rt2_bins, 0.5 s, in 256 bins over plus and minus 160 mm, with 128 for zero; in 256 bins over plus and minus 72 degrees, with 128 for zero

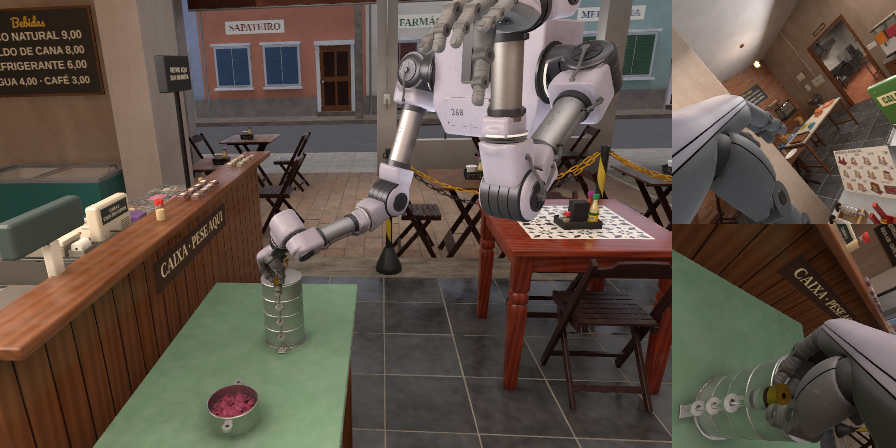R 418 -411 1024, -31 -5 -95, 19 -98 -1, 18, tips 15 31 124, 22 64 125, 5 63 125, -12 42 56, -28 39 51. L 566 291 1588, 57 5 -82, -82 -2 -57, 96, tips 15 12 123, 26 -105 124, 5 -106 125, -16 -106 122, -40 -102 103. Base. Camera 1082 677 1601, -60 -74 -31, -77 64 -3

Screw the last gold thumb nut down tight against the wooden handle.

0 126 129 128 129 127 213 196 126 118 131 128 135 130 128 133 130 128 128 128 128 128 129 128 128 128 128 128 128 0 128 128 128 128 128 128 128 128 128 128 128 128 128 128 128 128 128 128
